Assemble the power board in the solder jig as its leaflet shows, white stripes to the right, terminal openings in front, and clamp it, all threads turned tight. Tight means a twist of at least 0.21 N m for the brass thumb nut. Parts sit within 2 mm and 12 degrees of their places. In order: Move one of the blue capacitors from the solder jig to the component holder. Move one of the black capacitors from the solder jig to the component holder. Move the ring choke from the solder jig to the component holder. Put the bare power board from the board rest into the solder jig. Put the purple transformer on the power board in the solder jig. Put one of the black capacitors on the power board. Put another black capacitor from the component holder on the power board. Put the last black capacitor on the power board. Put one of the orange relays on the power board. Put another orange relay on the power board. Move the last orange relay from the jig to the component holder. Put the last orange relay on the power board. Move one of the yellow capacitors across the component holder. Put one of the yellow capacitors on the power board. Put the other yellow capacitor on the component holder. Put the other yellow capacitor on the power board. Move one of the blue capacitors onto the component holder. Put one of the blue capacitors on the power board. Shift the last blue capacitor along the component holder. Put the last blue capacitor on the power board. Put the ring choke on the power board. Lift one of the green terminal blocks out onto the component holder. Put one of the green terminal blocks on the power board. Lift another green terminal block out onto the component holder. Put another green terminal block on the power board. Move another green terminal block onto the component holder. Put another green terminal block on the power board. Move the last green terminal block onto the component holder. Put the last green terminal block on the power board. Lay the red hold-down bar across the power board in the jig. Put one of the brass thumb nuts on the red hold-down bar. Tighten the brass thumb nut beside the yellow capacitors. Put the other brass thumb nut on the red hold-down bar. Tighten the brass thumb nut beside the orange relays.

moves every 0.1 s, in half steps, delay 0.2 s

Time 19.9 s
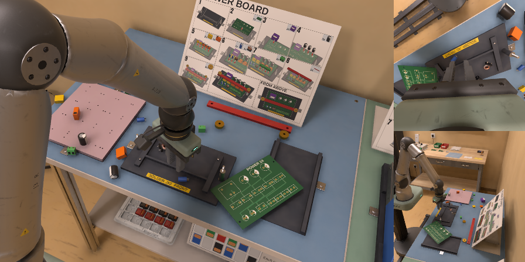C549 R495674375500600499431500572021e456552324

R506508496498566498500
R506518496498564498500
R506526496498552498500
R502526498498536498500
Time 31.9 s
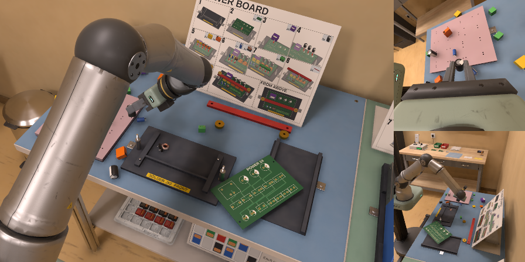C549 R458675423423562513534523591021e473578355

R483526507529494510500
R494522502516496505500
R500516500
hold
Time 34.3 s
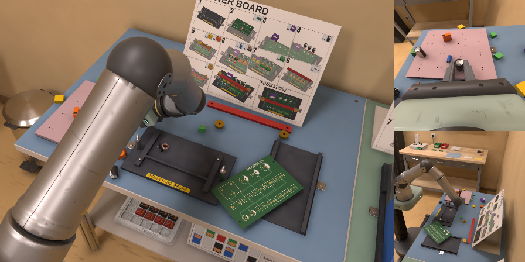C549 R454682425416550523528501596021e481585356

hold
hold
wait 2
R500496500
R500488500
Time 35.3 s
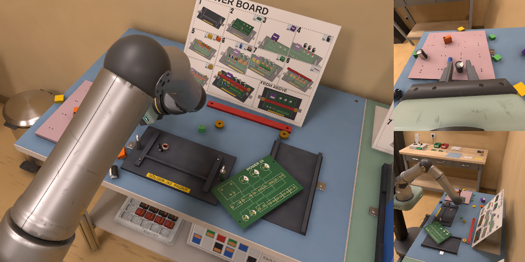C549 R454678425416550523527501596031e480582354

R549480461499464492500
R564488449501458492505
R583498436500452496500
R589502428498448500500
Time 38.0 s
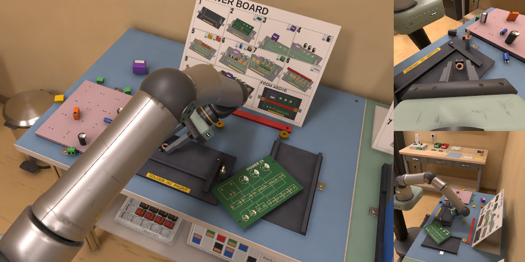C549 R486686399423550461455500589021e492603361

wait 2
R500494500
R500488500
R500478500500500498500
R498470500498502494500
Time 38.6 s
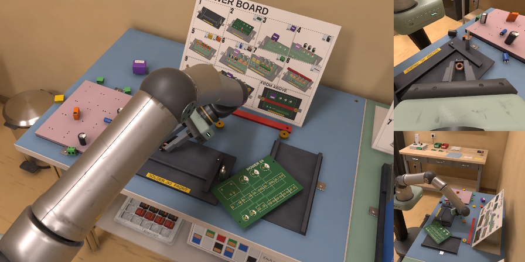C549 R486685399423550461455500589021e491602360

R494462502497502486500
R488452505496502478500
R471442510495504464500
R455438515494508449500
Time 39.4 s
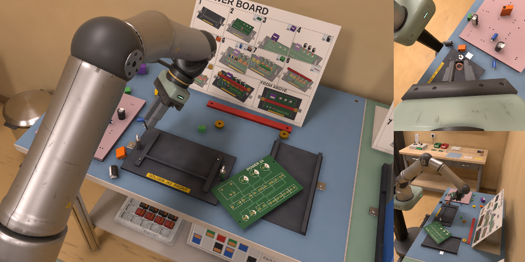C549 R474665403452579462470526592021e470577355

R416494528503520428500
R418504528507520430500
R422518528509520432500
R426528527513520435500
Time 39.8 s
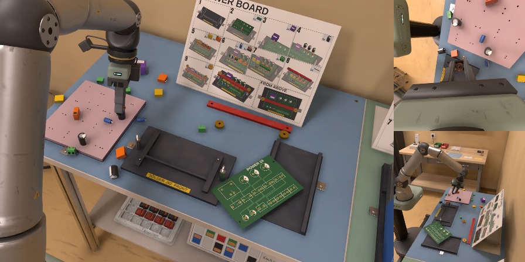C549 R453662410502594467506533594021e438564351

R432544523515520437500e406528521
R443554518516518441500
R461556513513514453500
R477550506510508469500
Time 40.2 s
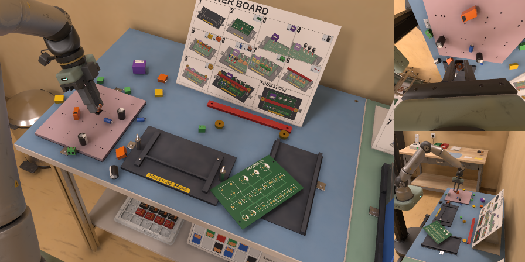C549 R438671415542587474532513594021e417570355

R492542503507504482500
R498534502505502490500
R498524500
R500516500
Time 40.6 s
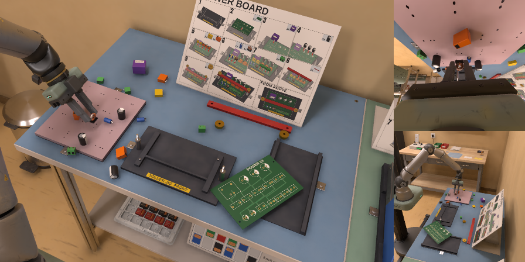C549 R435681416555580476537502593021e407577359

R500508500
hold
hold
hold
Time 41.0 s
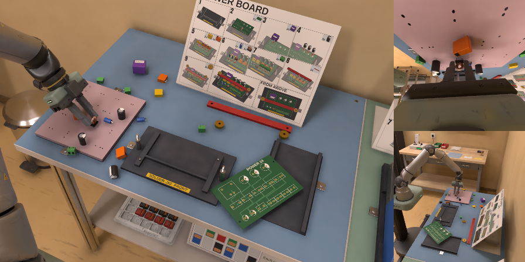C549 R435683416555580477537502593021e407578360

hold
R500502498
hold
R500504500
hold
R500504500
R500504500
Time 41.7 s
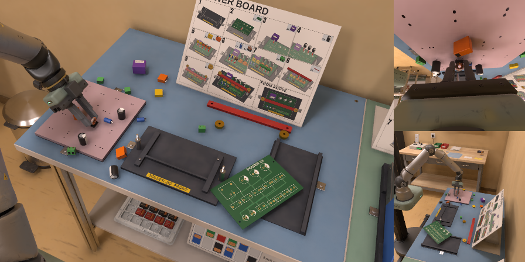C549 R435684416555580477537502593021e407579360

hold
hold
hold
R500502500
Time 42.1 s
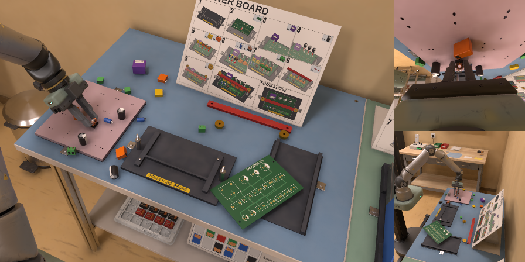C549 R435684416555580477537502593021e407579361

R500504500
R500504500
R500504500
R500502500
R500502500502500500510
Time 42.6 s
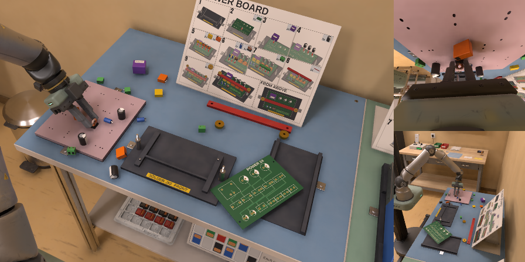C549 R435685416555580476537502593021e407579361

R500502500502500500509
hold
hold
hold
hold
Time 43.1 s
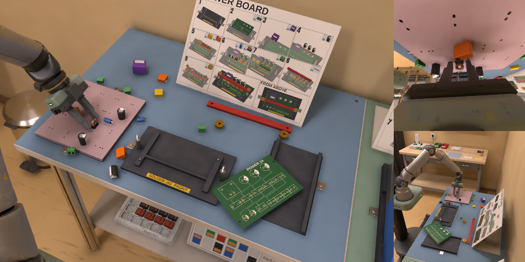C549 R435685416555580477537501593030e406579361

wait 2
R500494500
R500486500
R500476500
R502470500
R506464496502496506500
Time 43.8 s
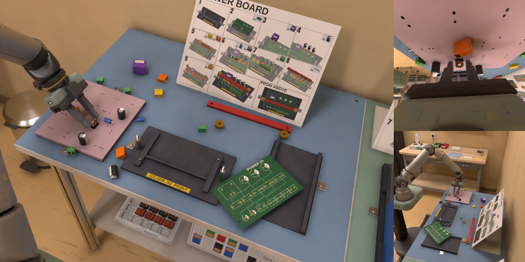C549 R435683416555580477537501593030e407578360

R515458491505492514500
R532460478509486521500
R547464467510482523500
R565468455512478527500
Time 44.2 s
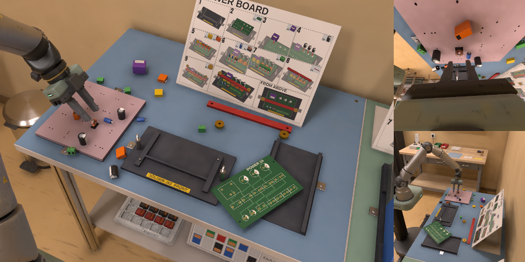C549 R439674414549586484531501595030e413568352

R580472446516476529540
R591474438518476529540
R593478437518474527540
R591484438518476525522
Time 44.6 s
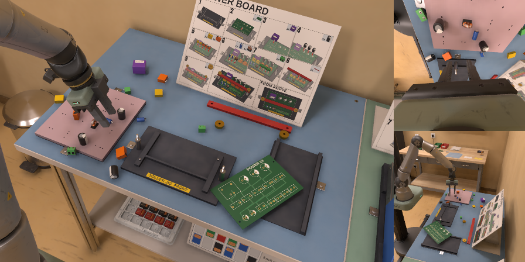C549 R453668404533594499516495599051e425556338

R584488442518478521500
R576490447517480517500
R570492453515482515500
R565494459513482513500
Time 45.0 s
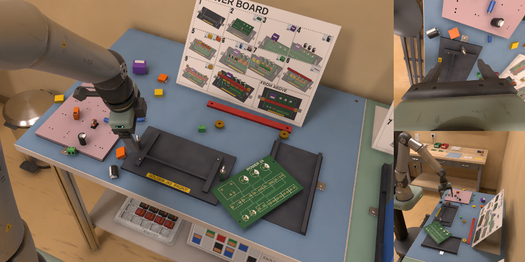C549 R474664389513597519499481598088e441547315

R561496460513484513500
R559496458513484513500
R563496455515482513500
R570498451519482513500
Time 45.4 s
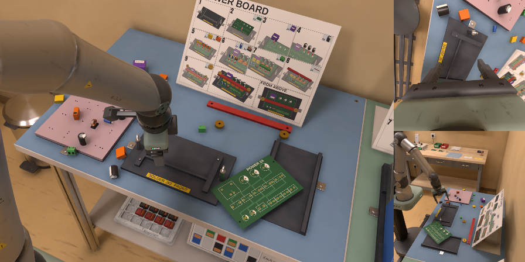C549 R488663380500595530490470595088e446547310

R578498448521480514500
R588498442525478514500
R597498437527476514500
R599500435531476514500
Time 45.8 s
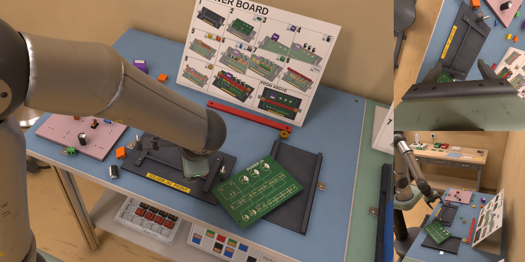C549 R505663368484588544480453586088e457549311

R597502435533478514500
R595504435533478514500
R591506436535478515500
R578508448533480512500
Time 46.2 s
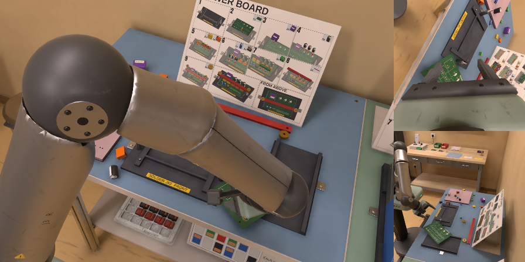C549 R527662353466572560473431568088e481559313

R563510458531484510500
R544510471527488508500
R530510480522492506500
R513510491514494503500
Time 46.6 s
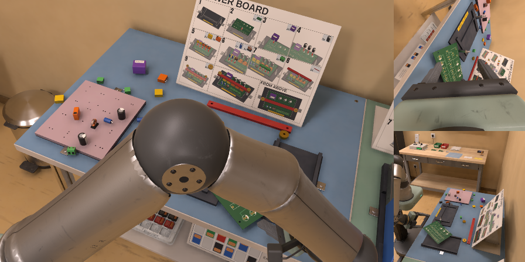C549 R542664343452553570472415546088e502573307

R504512496508496503500
hold
hold
hold
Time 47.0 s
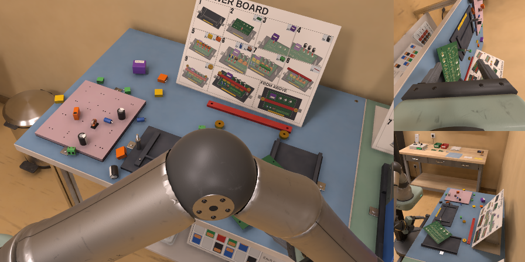C549 R544666342449547572473412538088e507578305

hold
hold
R500510502506500504500
R498520504511500509500
R496532506519502513500
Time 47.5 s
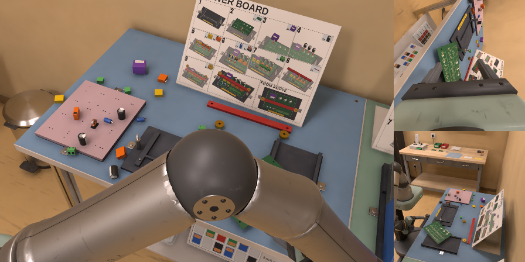C549 R544666342449547572473412538088e507578305

R493540510525502518500
R493538512525500516500
R491530513519500511500
R489516515510500507500
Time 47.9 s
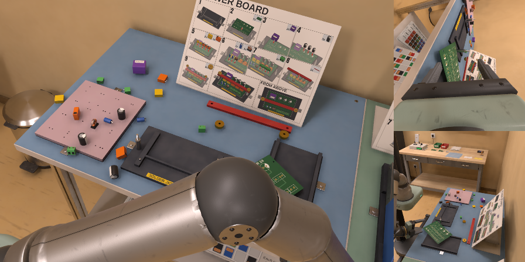C549 R542675344445527579485404522088e516590302

R487506517
R487502519
R489500515
R493500512
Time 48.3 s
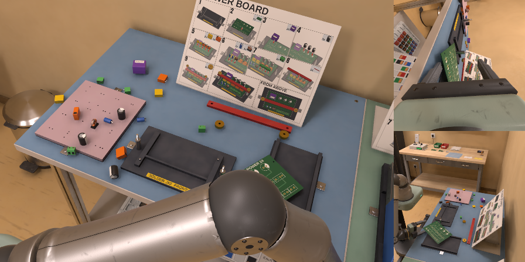C549 R540677348444521580488402517088e517593303

R495500508
hold
hold
hold
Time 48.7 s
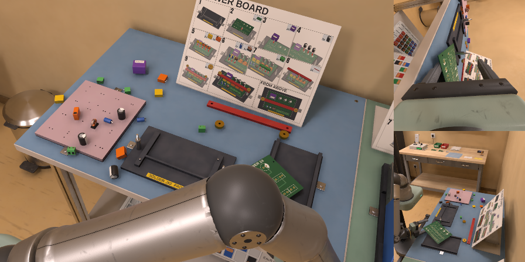C549 R538677350444522580488402518088e517592304

R500500500502500500487
hold
hold
hold
R500500500500500500478
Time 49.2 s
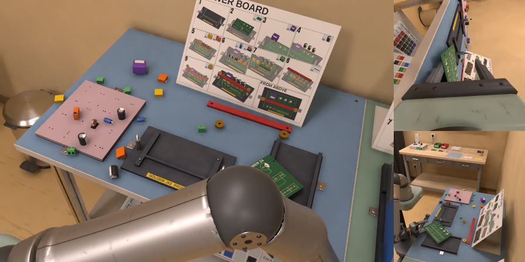C549 R538677350444521580488402517075e517592304

hold
hold
hold
R500500500500500500478
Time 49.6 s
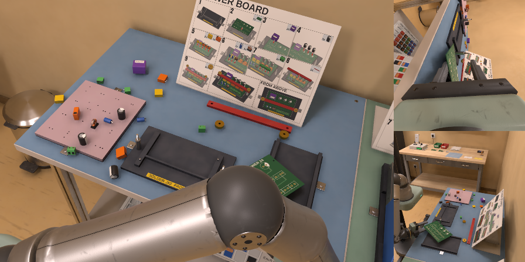C549 R538677350444521580488402517053e517592304

hold
hold
hold
R500500500500500500481
hold
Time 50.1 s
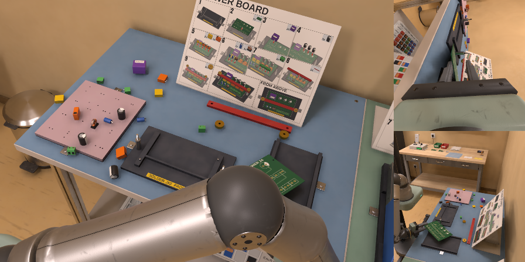C549 R538677350444521580488402517031e517592304

R500500500500500500488
hold
R498498500500500502500
hold
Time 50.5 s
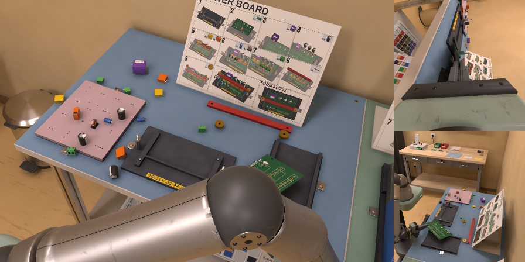C549 R539677349444521580487402517003e517592304

R496498504
hold
hold
R498492504
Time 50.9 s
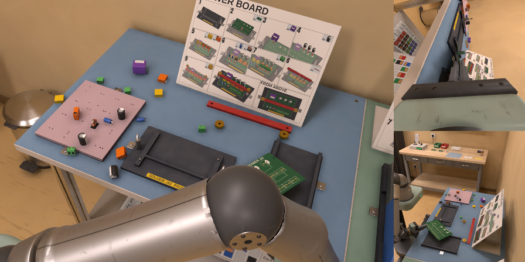C549 R539677349445522580488402518002e517592304

R500486502
R500478496
R503470492
R509464489
R511456487502502500500
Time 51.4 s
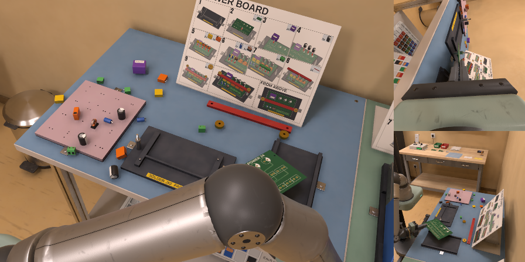C549 R539674348444521580488402518002e516590303

R509448491504508500500
R504444500506518500500
R503448514510540503500
R502460522516556503500
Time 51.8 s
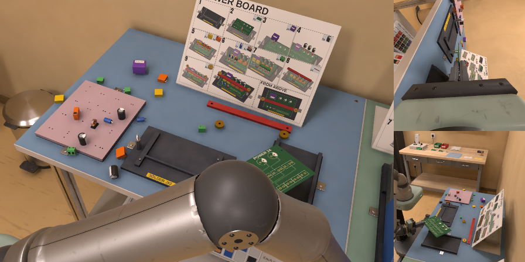C549 R541664346448520583489402516002e511583300

R503486520516554501500e471466490
R503512514512542501500
R501520508506524500500
R500514500
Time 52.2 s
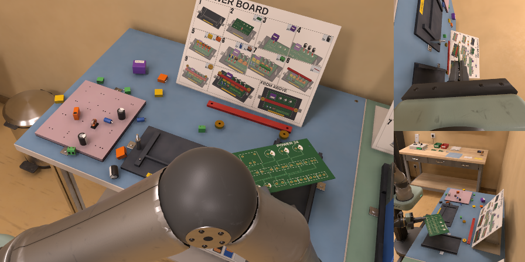C549 R542657350479511597495401510002e505575297

hold
R500502500500500498500
R500500500
hold
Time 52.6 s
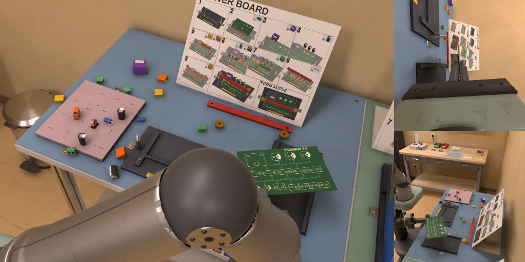C549 R542660351489509599496400508002e506576297

hold
B500505500
B500516500
B499528500
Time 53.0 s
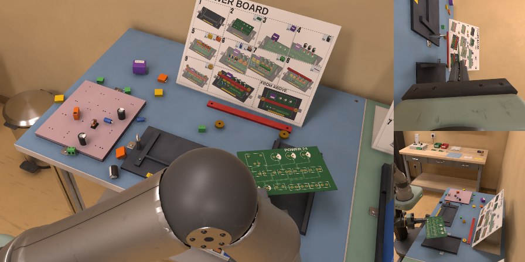C549 R541661351489509599496400508002e505576297

B499538500
B500547499
B499555499
B499560499
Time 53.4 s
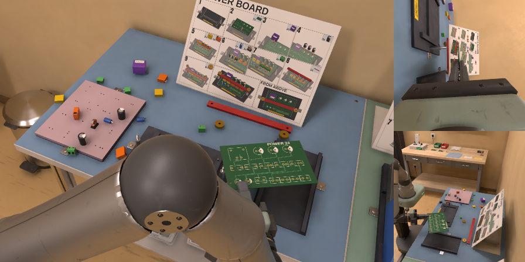C549 R527661357489509599496400508002e490576303

B500563499
B499564500
B498564500
B499561499
